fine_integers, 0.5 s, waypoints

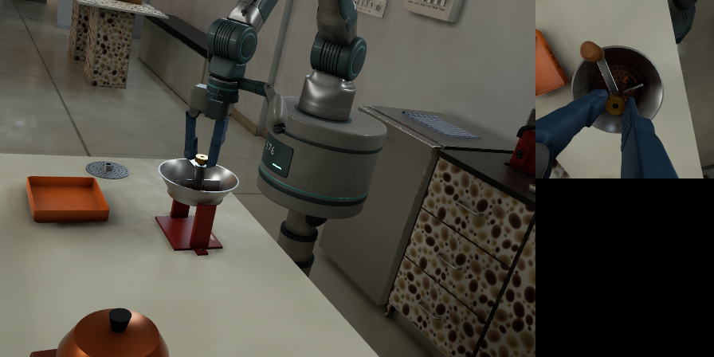R 519 275 181, 1 1 -100, -76 66 0, 28. Camera 1035 1236 580, -54 -77 -35, -84 49 22
51879,27464,18067,-12992,28476,133,2788

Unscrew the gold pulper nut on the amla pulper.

51580,25774,18136,-26507,16786,17,2
